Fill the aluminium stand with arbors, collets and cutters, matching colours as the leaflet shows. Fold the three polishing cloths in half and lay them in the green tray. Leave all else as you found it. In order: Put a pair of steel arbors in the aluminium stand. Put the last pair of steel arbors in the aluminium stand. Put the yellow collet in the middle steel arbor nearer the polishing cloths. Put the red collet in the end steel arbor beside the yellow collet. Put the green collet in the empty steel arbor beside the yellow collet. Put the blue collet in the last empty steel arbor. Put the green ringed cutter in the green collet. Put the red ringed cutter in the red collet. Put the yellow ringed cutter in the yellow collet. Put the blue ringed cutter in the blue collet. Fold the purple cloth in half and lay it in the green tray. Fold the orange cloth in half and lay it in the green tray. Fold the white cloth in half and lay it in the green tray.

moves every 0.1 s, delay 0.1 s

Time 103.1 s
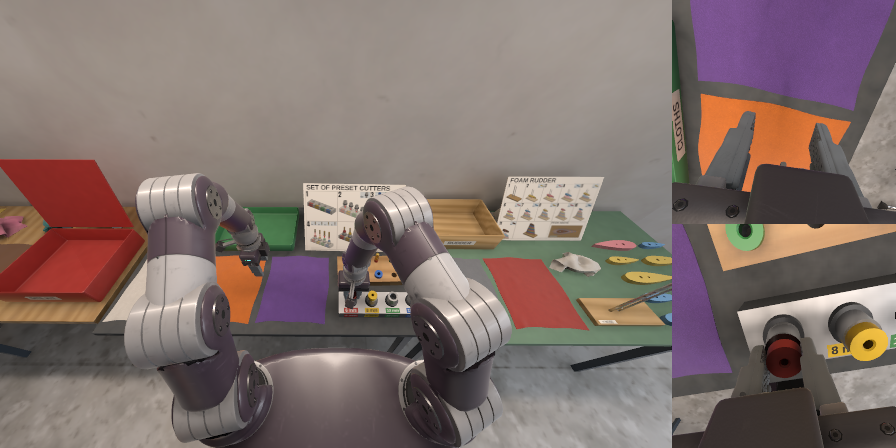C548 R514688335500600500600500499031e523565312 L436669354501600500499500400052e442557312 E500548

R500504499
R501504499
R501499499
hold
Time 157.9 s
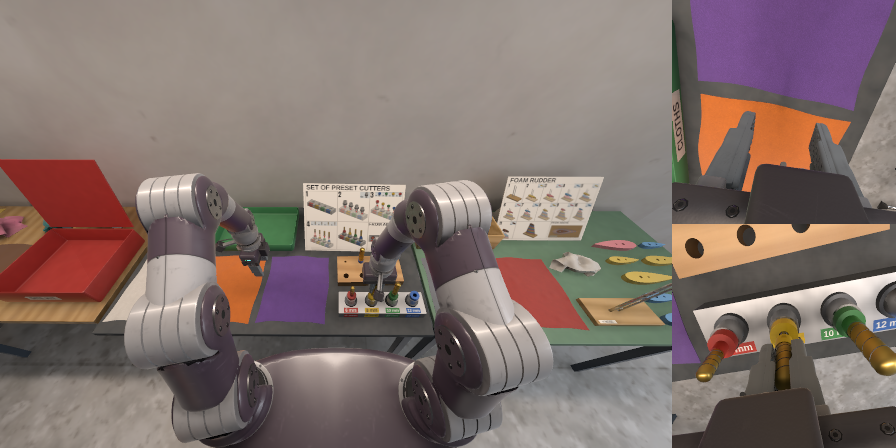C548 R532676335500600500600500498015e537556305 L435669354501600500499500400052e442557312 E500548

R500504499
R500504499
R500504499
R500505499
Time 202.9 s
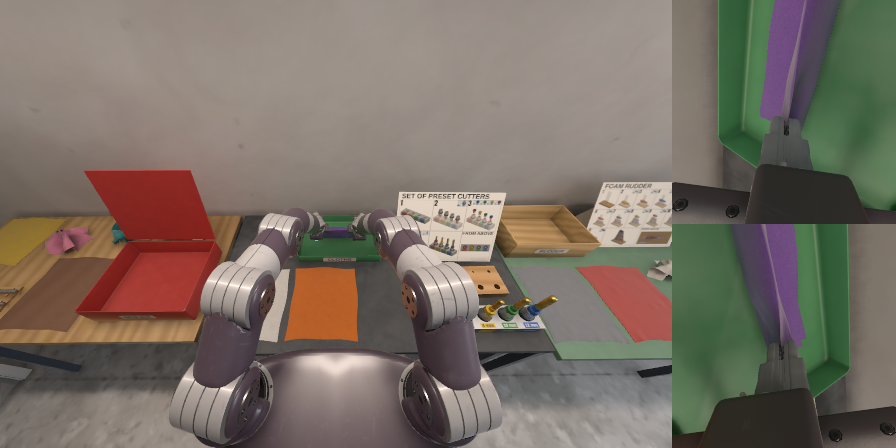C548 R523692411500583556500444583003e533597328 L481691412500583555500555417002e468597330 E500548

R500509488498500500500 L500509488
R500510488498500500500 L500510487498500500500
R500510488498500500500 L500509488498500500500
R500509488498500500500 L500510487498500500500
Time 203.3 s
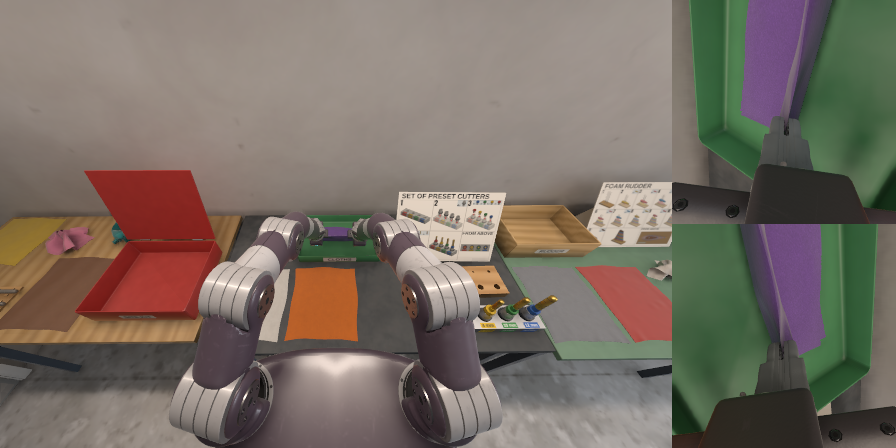C548 R523697407500585553500447585003e533599327 L481696408500585553500553415002e468599329 E500548

R500509488 L500509488498500500500
R500509488498500500500 L500509488498500500500
R500509488498500500500 L500509488498500500500
R500507490 L500507490
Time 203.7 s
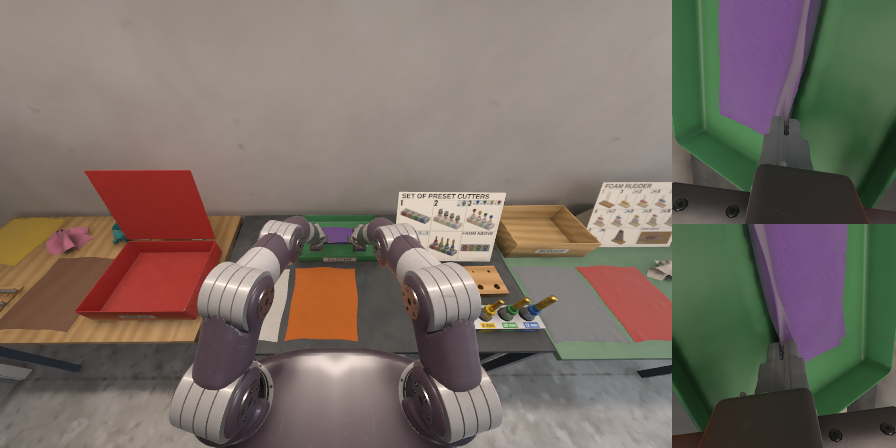C548 R523701402500586551500449586003e533600326 L481700403500586551500551414002e469600328 E500548

R500505493499500500500 L501504493
hold
hold
hold
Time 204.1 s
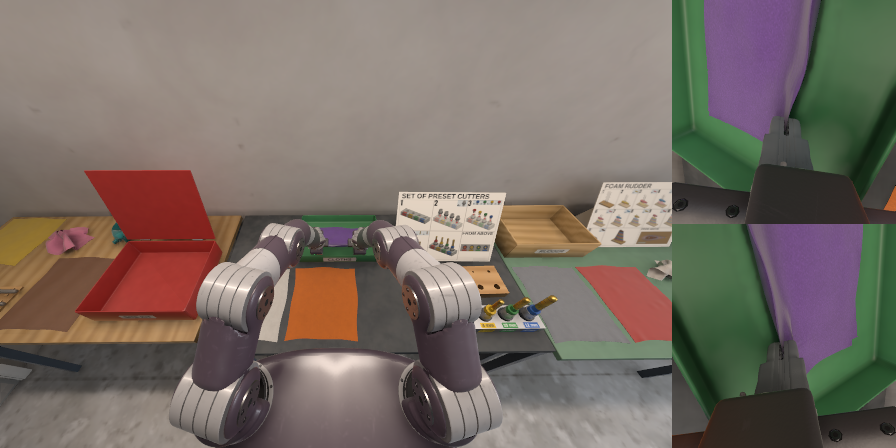C548 R523703400500587550500450587003e532602325 L481702401500587550500550413002e469602326 E500548

hold
hold
R500499498
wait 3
R500499498500500500517 L499499498500500500517
hold
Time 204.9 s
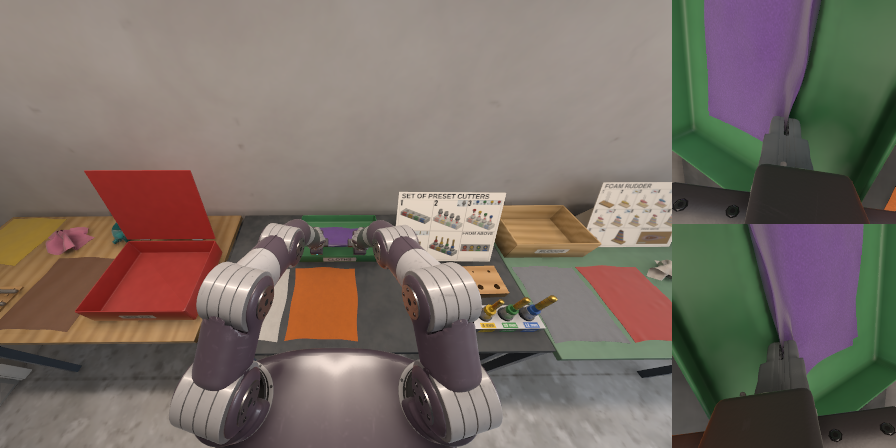C548 R523703400500587550500450587008e532601325 L481702401500587550500550413002e469601326 E500548

L500499499
R500499499
hold
hold
hold
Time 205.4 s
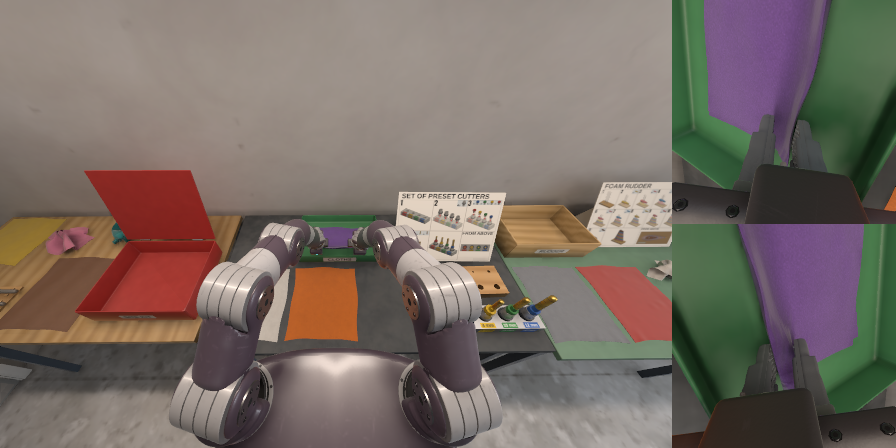C548 R524703400500587550500450587020e532601325 L481702401500587550500550413019e469601327 E500548

hold
R500497498 L500497497
R500494496 L500494496
R500490493 L500490494
R500487491 L500486492
R500483489 L500483489
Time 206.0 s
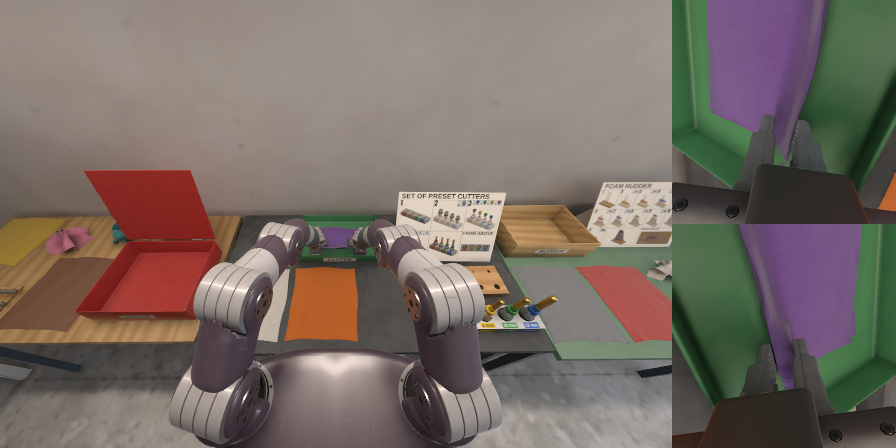C548 R524701399500587550500450587020e533599323 L481700400500587550500550413019e469599325 E500548

R500480487 L500480487
R500477486 L500477486
R500475485 L500475486
R500476485 L500476486
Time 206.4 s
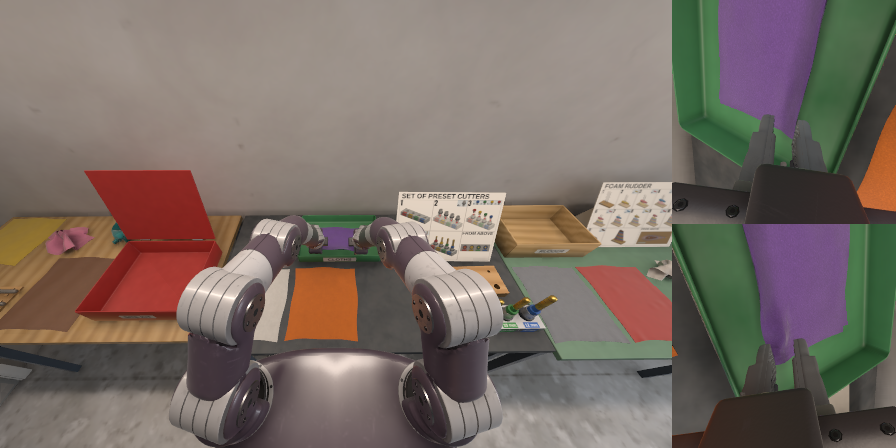C548 R524693394500586550500450586020e533592319 L481692395500586550500550414019e468591321 E500548

R500478486 L500478486
R500484489 L500483489
R500492495
hold
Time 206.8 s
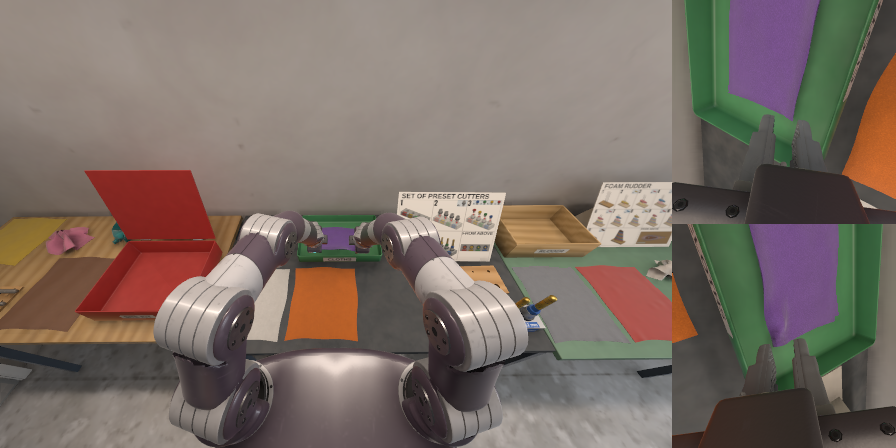C548 R524684389500586550500450586020e534583314 L481683390500586550500550414019e467583316 E500548

hold
hold
R498501486497500500532 L497501486496500500532
R494503473493500500500 L493503473492500500500
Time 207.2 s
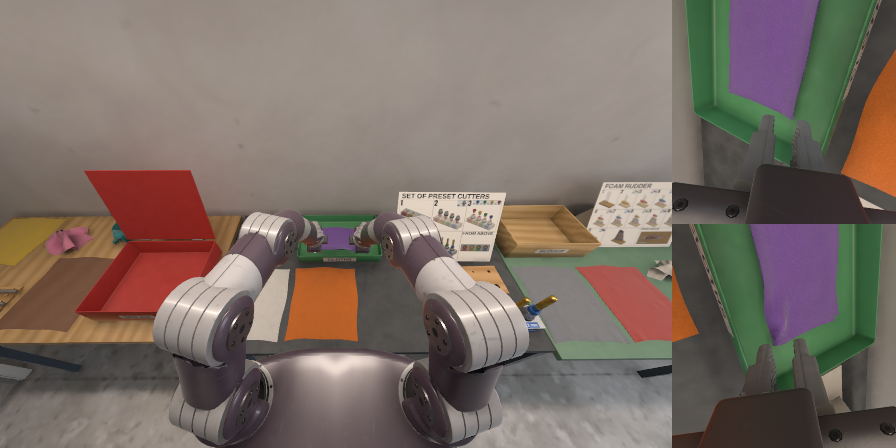C548 R524684389500587550500450587020e534582314 L481683390500587550500550413019e468582316 E500548

R491505462489500500500 L489505463489500500500
R489508456486500499500 L487508456486500500500
R489509453484500499500 L486509453485500500500
R488509451484500500500 L486509452484500500500
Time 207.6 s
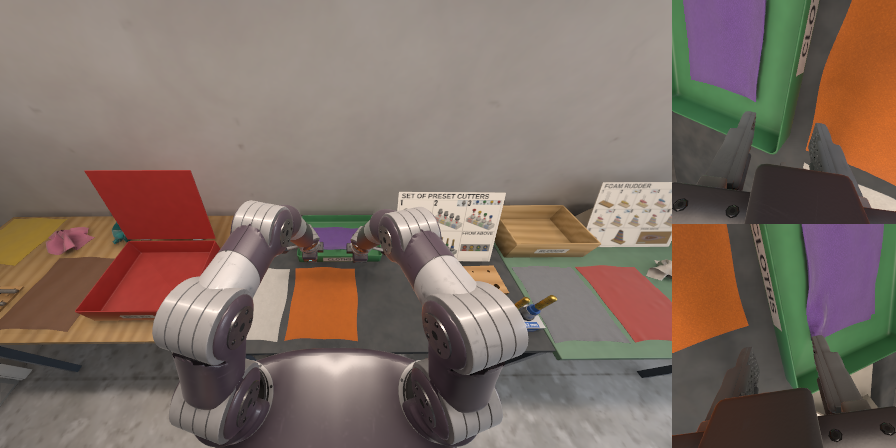C548 R520686375500593537500463593052e531576314 L477685376500593536499536407051e467574318 E500548

R488509450484500500500 L487509451484499500500
R488509450484500500500 L487509450484499500500
R489511452484500500500 L487510451484500500500
R490514457485500501500 L488514456485500500500
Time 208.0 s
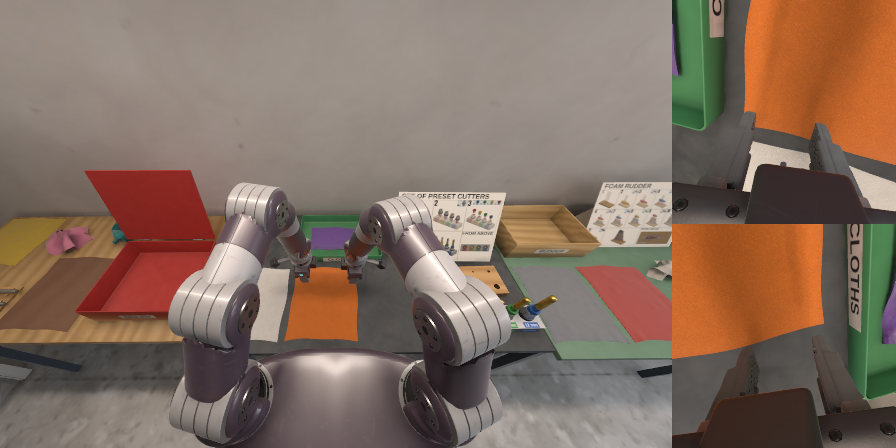C548 R515690354501599515500485599052e525571315 L471689356500599515500515401051e465568321 E500548

R492524467490499501500 L491524466490500500500
R495531479 L495531478
R498529488498500500500 L497528487
R500520493 L499520493
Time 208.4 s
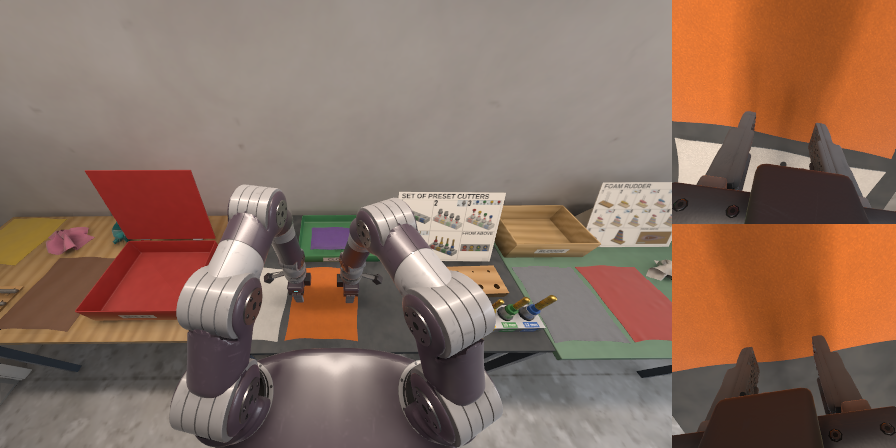C548 R512700341500600501500499600052e521577318 L467698342500600500500500400051e464574326 E500548

R500510497 L500510496
L500502498500500500500
hold
hold
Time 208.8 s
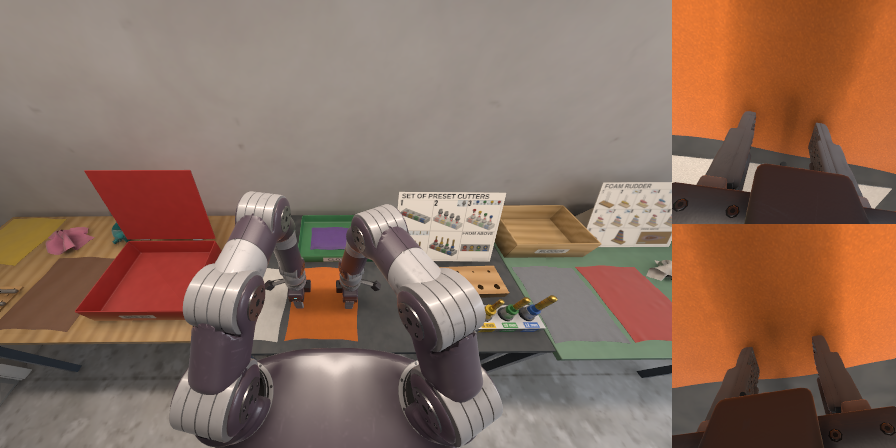C548 R512706339500600500500500600052e520581320 L466704340500600500500500400051e464579328 E500548

L501500499
R500501499 L501502499
R500503499 L500503499
R500504499 L500503500
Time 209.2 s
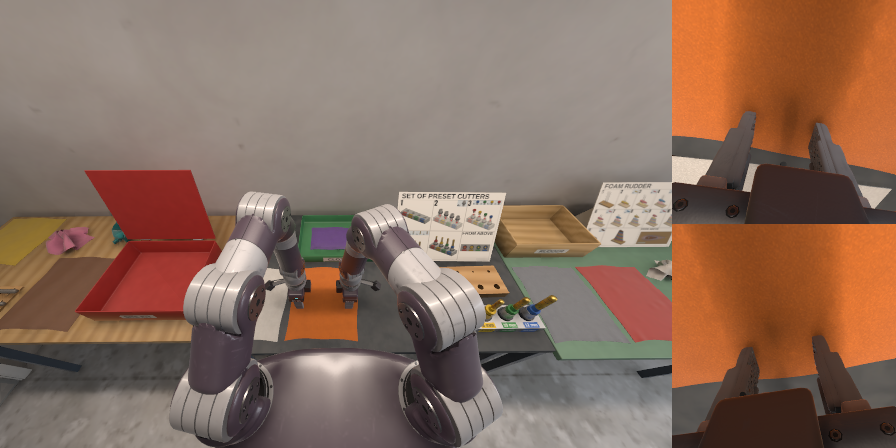C548 R512706339500600500500500600052e520582320 L467705340500600500500500400051e464579328 E500548

R500504499 L500503500
R500504499 L500504499
R501504499 L500504499
R501503499 L501504499
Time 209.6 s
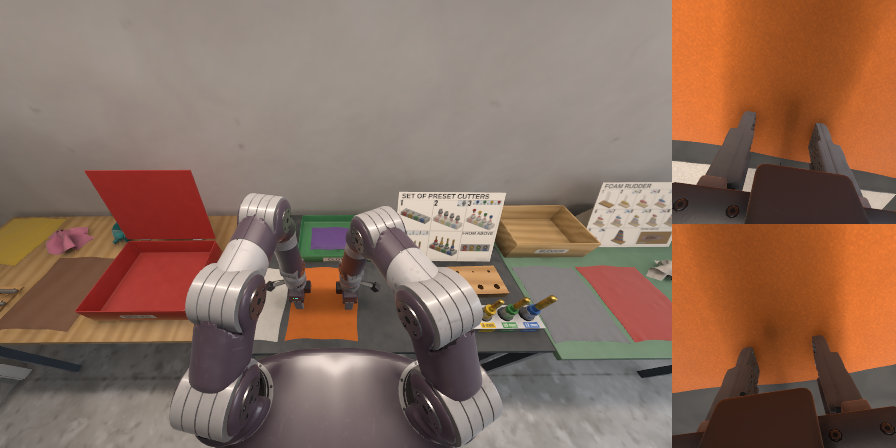C548 R512708339500600500500500600052e519583320 L466706340500600500500500400051e464581329 E500548

R500503499 L501504499
R500499499 L500498499
hold
R500500500
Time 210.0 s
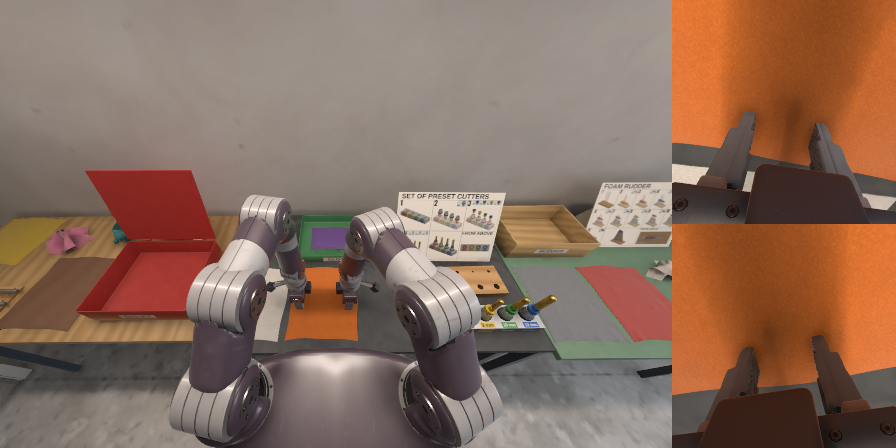C548 R512708339500600500500500600052e519584321 L466707341500600500500500400051e464582329 E500548

hold
hold
hold
L501500499
L501501499
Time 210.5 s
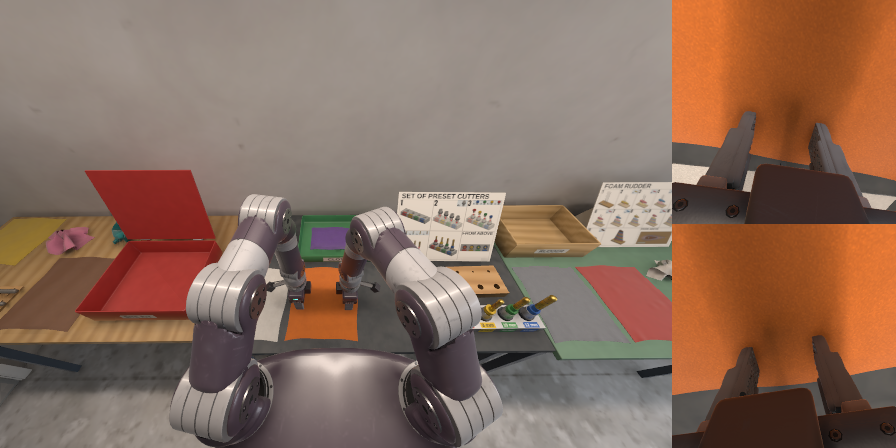C548 R512708339500600500500500600052e519584321 L466707340500600500500500400051e464582329 E500548

R500501499 L500501499
L500502499
R500501500
hold
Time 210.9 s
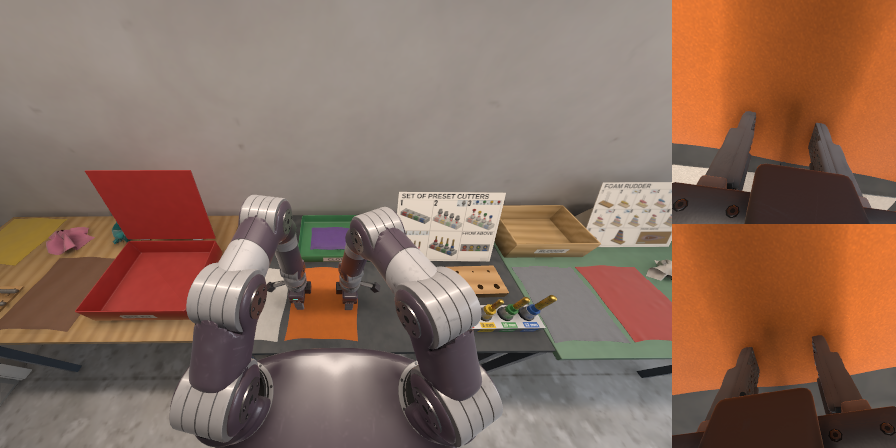C548 R512708339500600500500500600052e519584321 L466707341500600500500500400051e464582329 E500548

hold
R500502500501500500492 L500502499500500500492
hold
R500501500501500501492 L500502499500500500492
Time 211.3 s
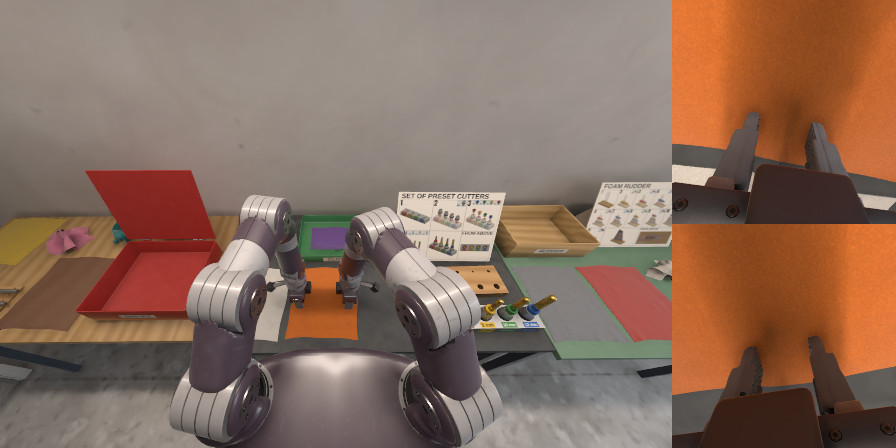C548 R512708340501600500500500600045e519584321 L466707341500600500500500400044e464582330 E500548

L500501499
R500501501500500500492 L500501499500500500492
L500502499
R500502500501500500492 L500502499500500500492
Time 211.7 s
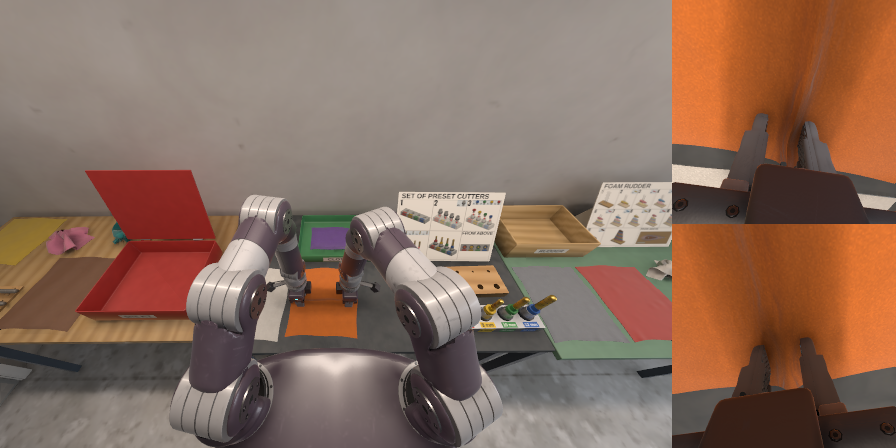C548 R512708340500600499500501600030e519584321 L466707341500600500500500400030e464582329 E500548

hold
R501501499501500500492 L500501498500500500492
hold
R500501500500500500494 L500502499499500500493
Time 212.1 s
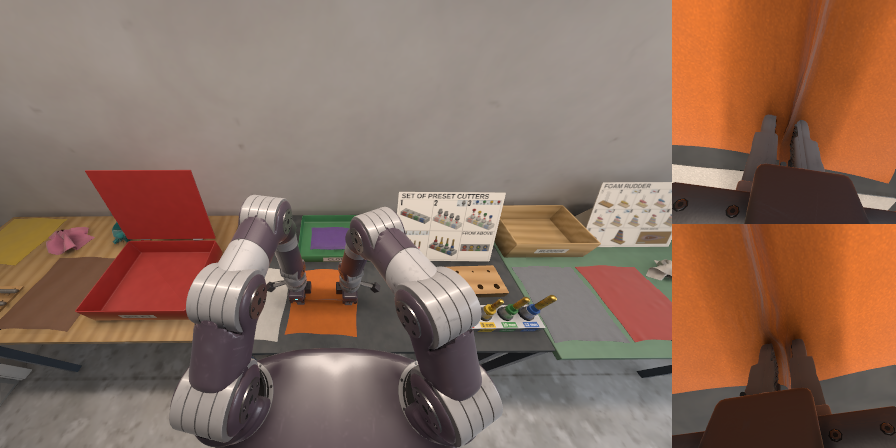C548 R512708340500600500500500600016e519584321 L467707341500600500500500400016e464582329 E500548

hold
R500502500500500500496 L500502499500500500496
hold
R501501499500500500497 L500501500500500499497
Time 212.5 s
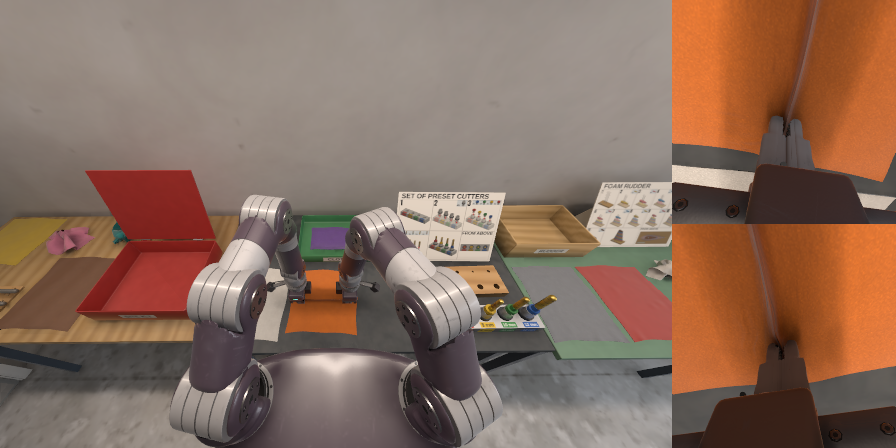C548 R511708340500600500500500600003e519584321 L466707341500600500500500400005e464582330 E500548

hold
R501502499
L500502501501500500500
hold
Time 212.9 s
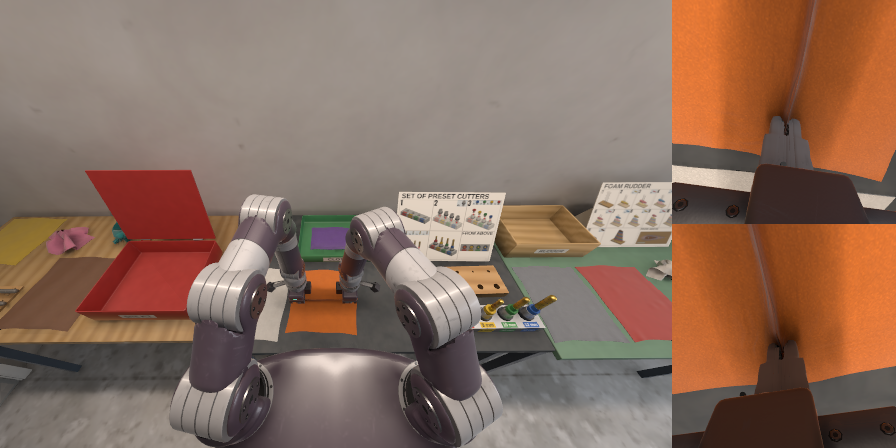C548 R512708340500600500500500600003e519584321 L466707340500600499500499400002e464582330 E500548

L500501501
hold
hold
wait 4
L500502501
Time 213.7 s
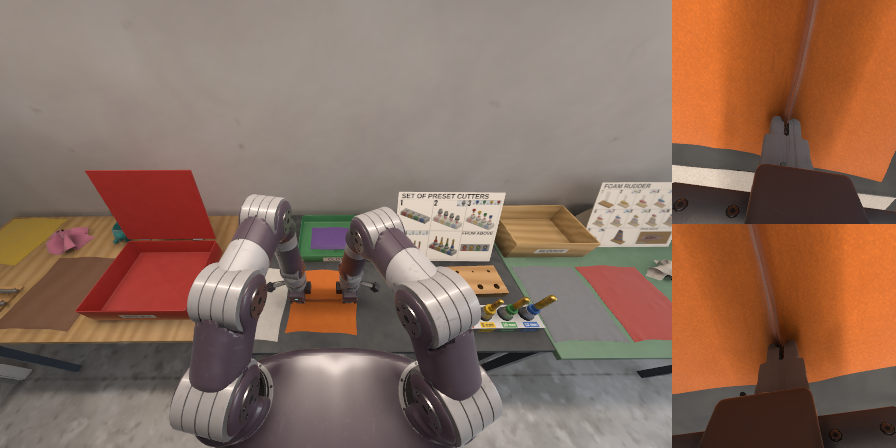C548 R512708340500600500500500600003e519584321 L466707340500600500500500400002e464582330 E500548

hold
L500501501
hold
hold
R501495499 L500495501
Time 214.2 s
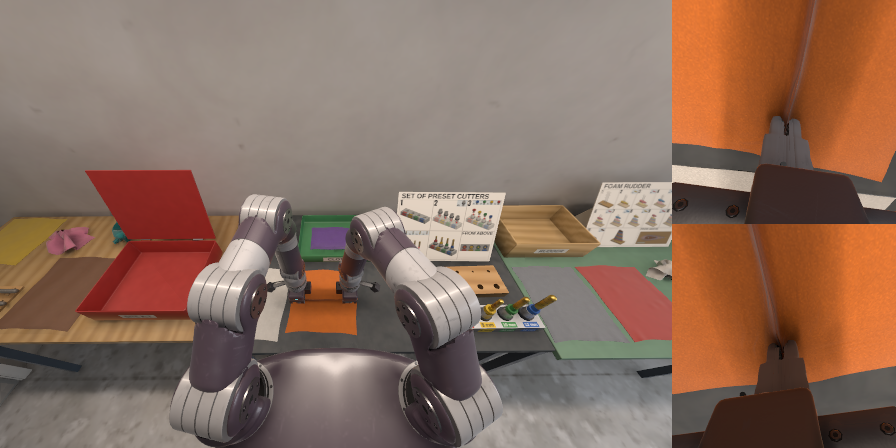C548 R512708340500600500500500600003e519584321 L466707340500600500500500400002e464582330 E500548

R501488499 L500488501
R500481499 L500481499
R500476498 L500476498
R501474497 L500474498
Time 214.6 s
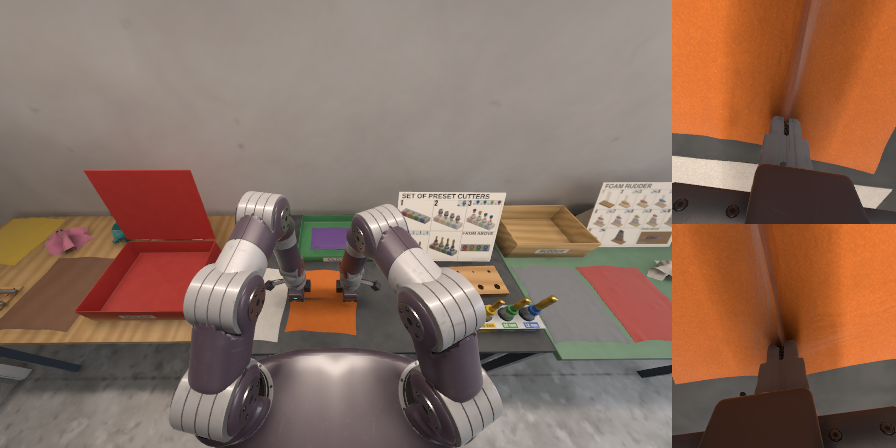C548 R512704339500600500501500600003e520580319 L467703340500600500500500400002e464578327 E500548

R501475498 L500474499
R501476499500500500500 L500475500
R500476500 L500475500
R500475499 L500475500
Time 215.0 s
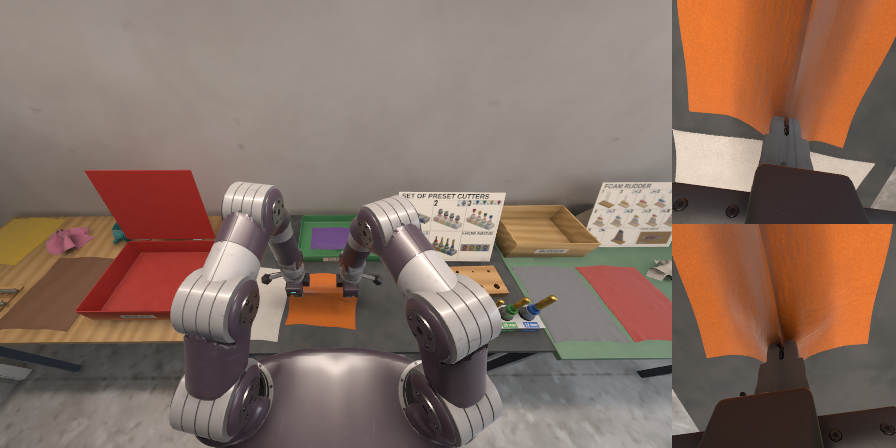C548 R512693339500600501500499600003e522571315 L466692340500600500500500400002e463568322 E500548

R500474499 L500475499
R501475499 L500475499
R501475499 L500475499
R501475499 L500475500
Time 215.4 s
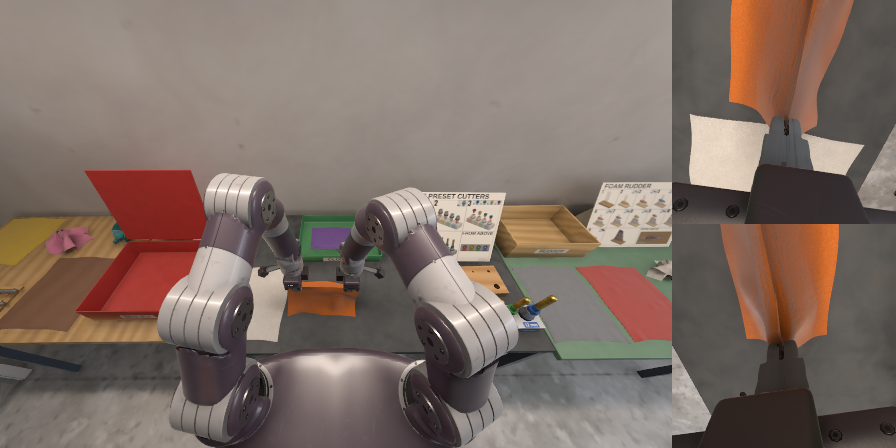C548 R512683339500600501500499600003e524563310 L466681340500600500500500400002e462559316 E500548

R500475499 L500475500
R501476501 L501476500
R502478503500499500500 L501477503
R503480505 L502480506500501500500
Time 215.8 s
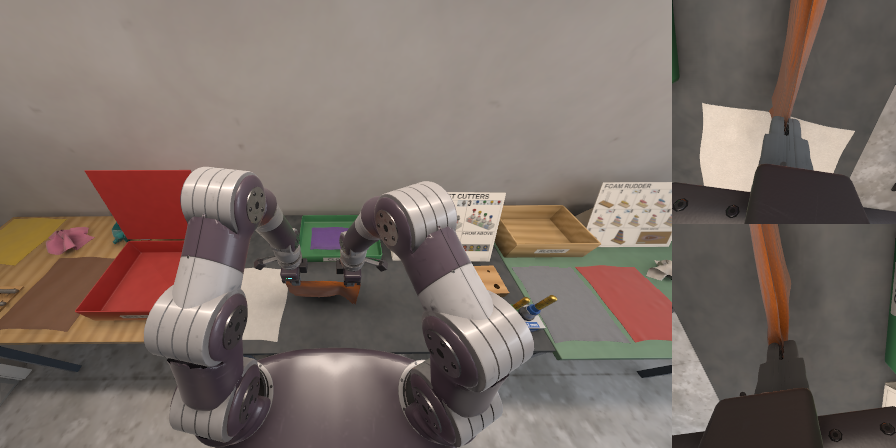C548 R512672340500600501500499600003e527556304 L467671341500600500500500400002e461552309 E500548

R503482508501500500500 L503483509501501500500
R505486512503500500500 L505485513503500500500
R506488516505500500500 L506488516505500500500
R507489520505500500500 L506490519506500500500
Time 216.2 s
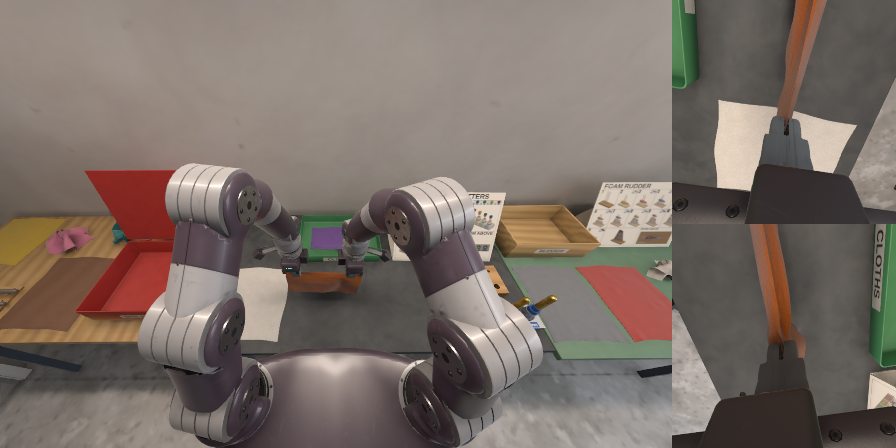C548 R513665343499600502500498600003e529552302 L468663345500600502499502400002e460549306 E500548

R507491522505500499500 L507492521506500500500
R508493522506500499500 L508493522505500500500
R508494523506500500500 L508494524505500500500
R508494523506500500500 L508494524506500500500
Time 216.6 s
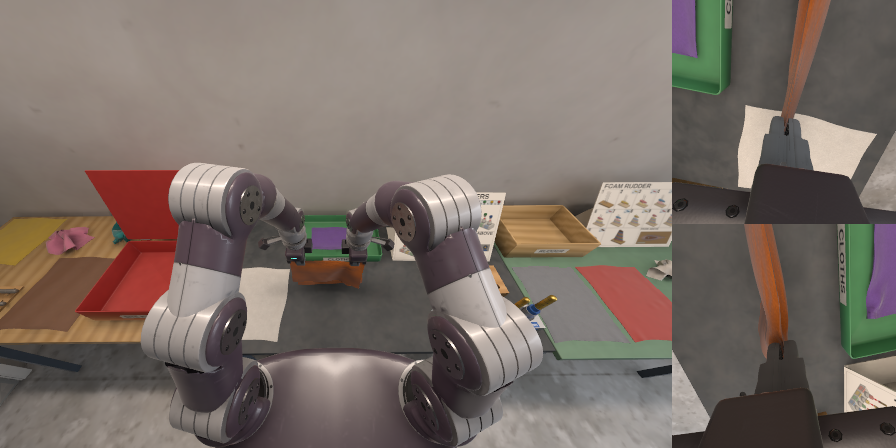C548 R516661353500600510500490600003e531552303 L471660354500600510500510400002e461549306 E500548

R508493524506500500500 L508493523506500500500
R508493524506500500500 L507493523506500500500
R507494523506500500500 L507495523506500500500
R506495524506500500500 L506495524506500500500
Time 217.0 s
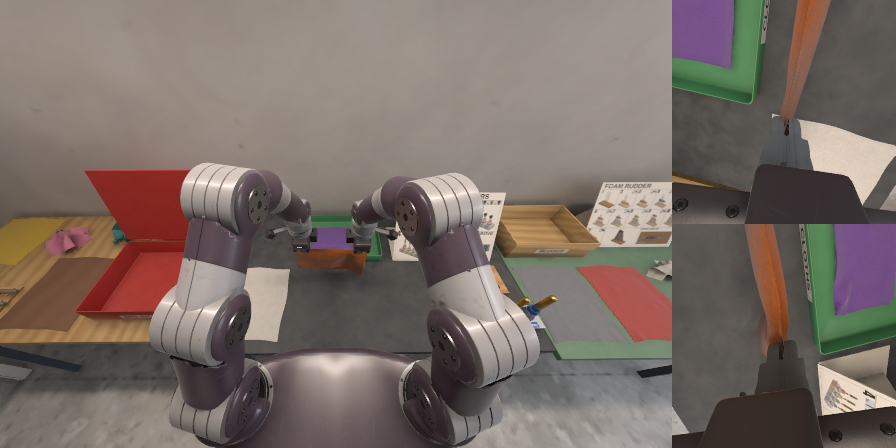C548 R520658363499598517500483598003e533553305 L474657364500598517499517402002e463551308 E500548

R506496524506500499500 L505496524506500500500
R505497524506501499500 L504497524507500500500
R504497525507501500500 L504498524507500500500
R503498525507500500500 L503498525506500500500
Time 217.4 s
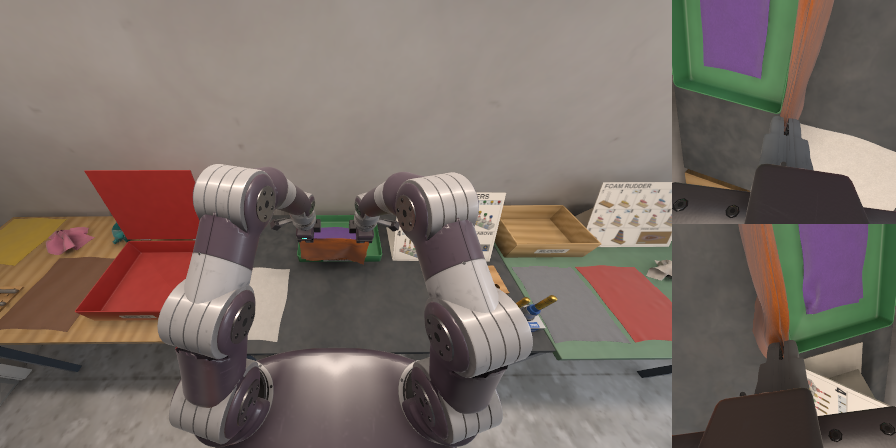C548 R522657374500597525500475597003e534555308 L477656375501597526499526403002e464553311 E500548

R502499524506499500500 L502499525506500501500
R501499525506500500500 L501499525506500501500
R501499525506500500500 L501500525506500500500
R501499525507500500500 L500500525506500500500
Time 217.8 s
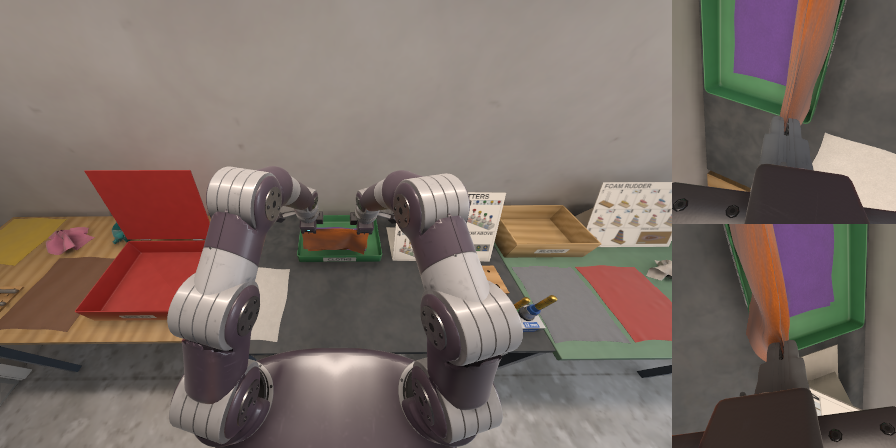C548 R523657385500594533500467594003e534559313 L478656386500594533499533406002e465557316 E500548

R501500525507500500500 L500500525507500500500
R501500525506500500500 L501499524507499500500
R501499525506500500500 L501499525506500500500
R501499525506500500500 L501500525506500500500
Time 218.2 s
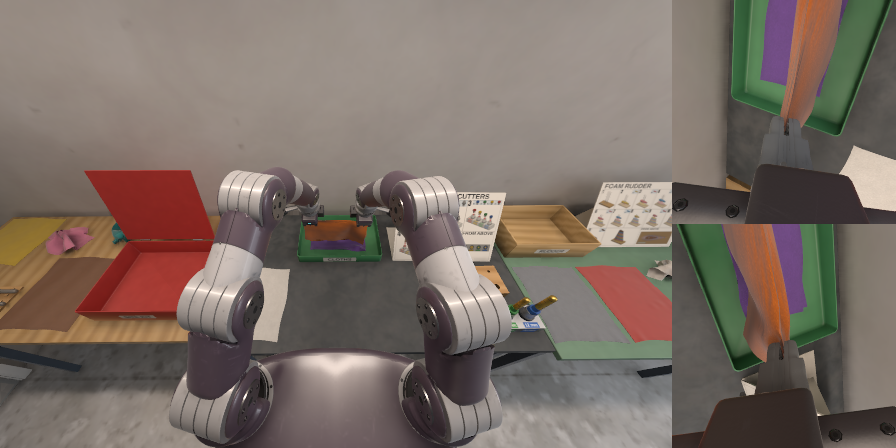C548 R524657396500591541500459591003e534563317 L479656397500591541500541409002e466562320 E500548

R501499525507500500500 L500500525507500500500
R501500525507500500500 L500499525507500500500
R501500524506500500500 L501499524506500500500
R501501523506500500500 L501501523506500500500
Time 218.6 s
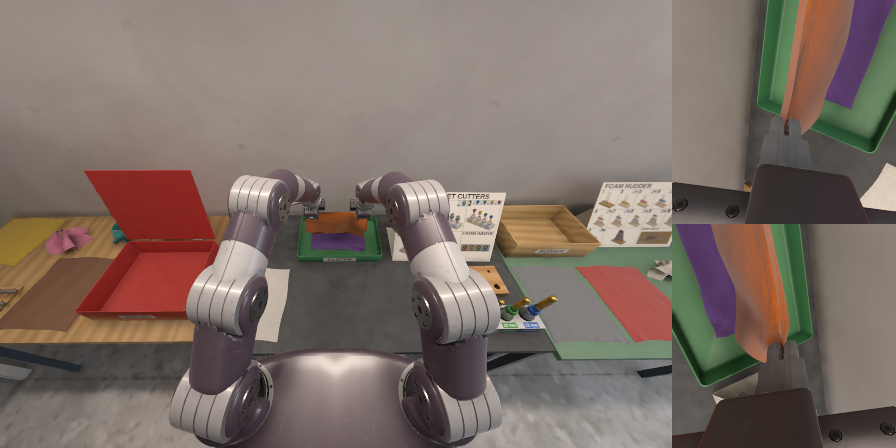C548 R524658408500587549500451587003e534568322 L479657409500587549499549413002e466568324 E500548

R501503522506500500500 L501504522506500500500
R501506521506500500500 L500507521506500500500
R500509520506500500500 L500509520506500500500
R500512518506500500500 L500512518506500500500
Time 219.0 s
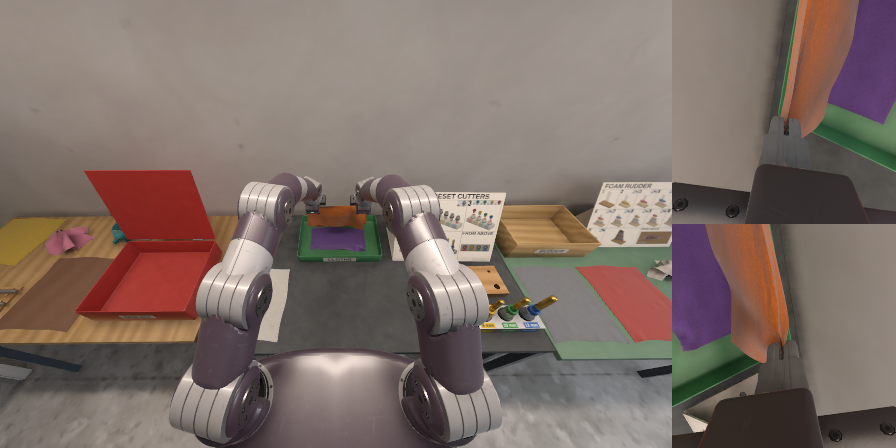C548 R525659418500583555500445583003e534575327 L480658419500583555499555417002e467575329 E500548

R500514517506500500500 L500514517506500500500
R500516516505501500500 L500516516505500500500
R500516515505500500500 L499517515505500500500
R500513511504500500500 L499513511504500500500
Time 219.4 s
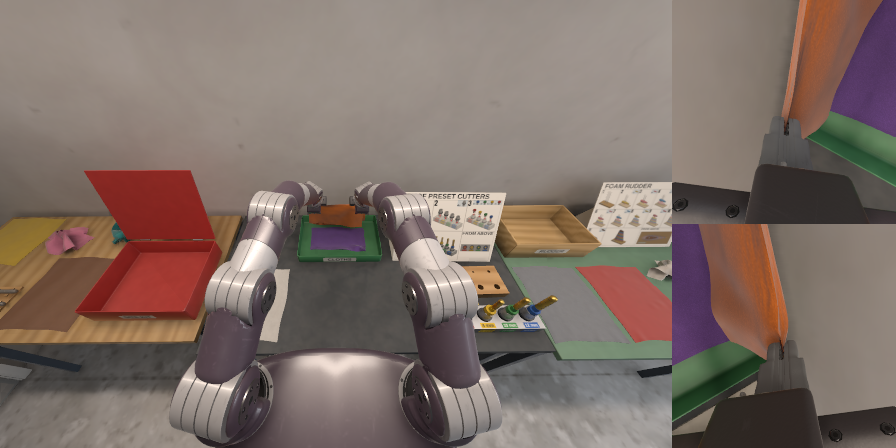C548 R525666426500579561500439579003e534584331 L480665427500579561500561421002e467584333 E500548

R500508507503500501500 L499508506503500500500
R500503502 L499503502
R500500499
L500499498
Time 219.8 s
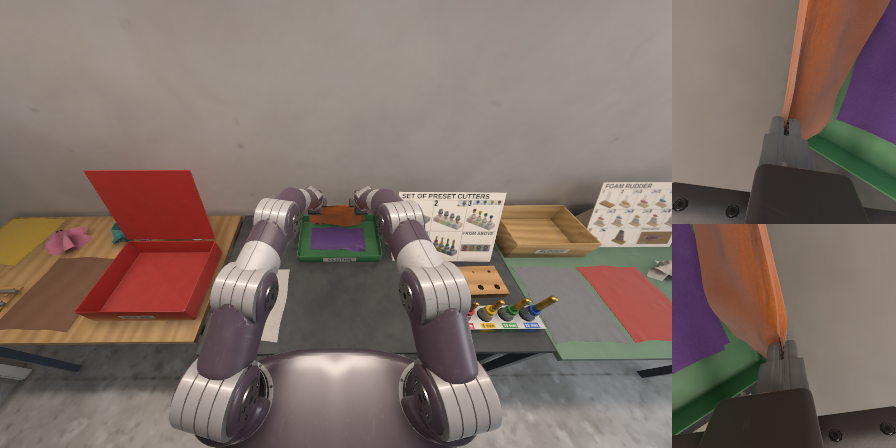C548 R525670430499577564500436577003e534590333 L480669431501577564499564423002e467590335 E500548

hold
hold
hold
hold
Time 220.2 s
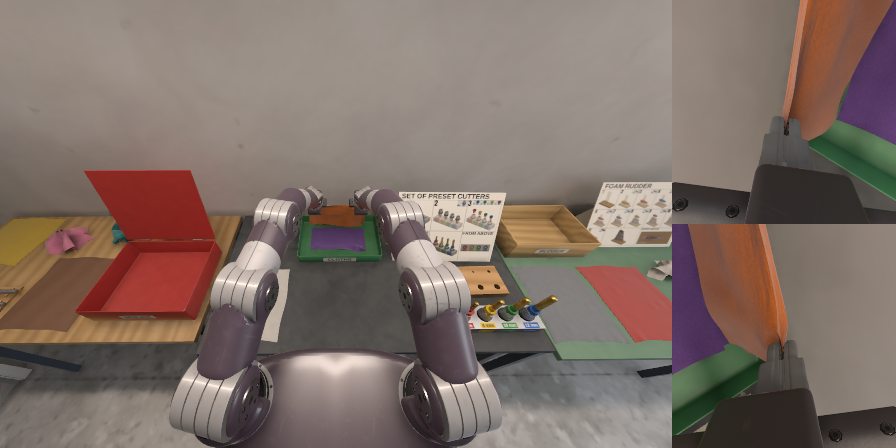C548 R525670430499577564500436577003e534590333 L480669431501577564500564423002e467590335 E500548

hold
hold
hold
hold
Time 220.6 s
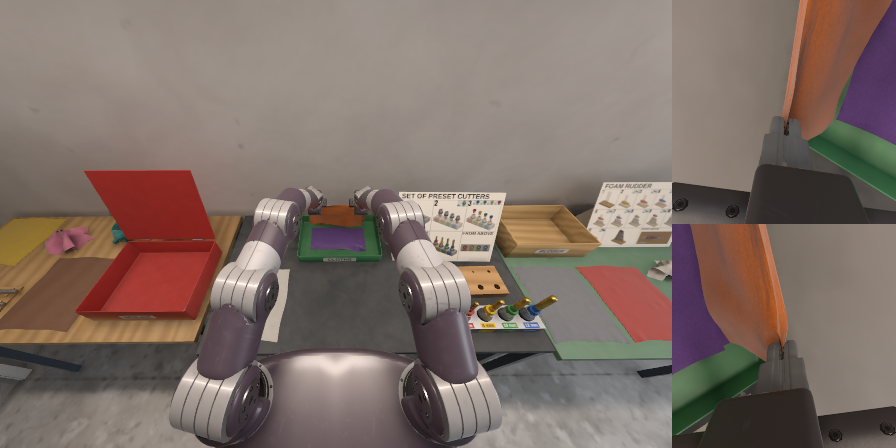C548 R525670430499577564500436577003e534590333 L480669431501577564500564423002e467590335 E500548

hold
R500501501 L500501501
R500503504500501499500 L499503504500499500500
R500505505 L499505504
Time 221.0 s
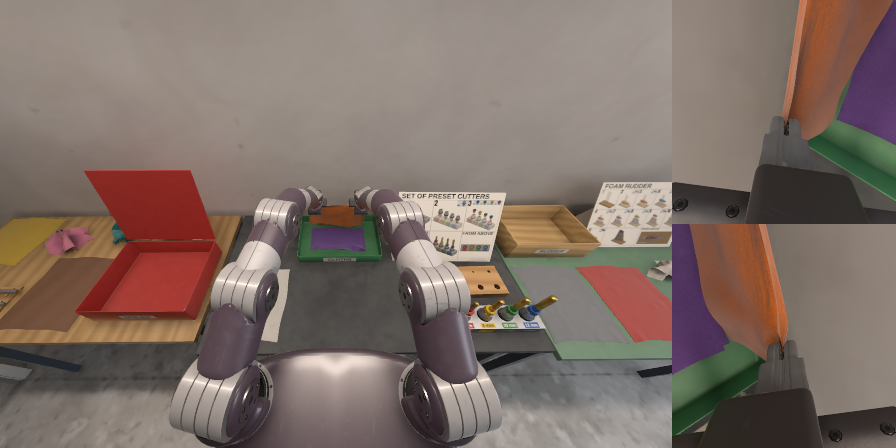C548 R525670430499577564500436577003e534591333 L480669431501577564500564423002e467591335 E500548

R500506503 L499507501
R500507498 L499507496
R500507492 L500508490
R500507488 L500507487
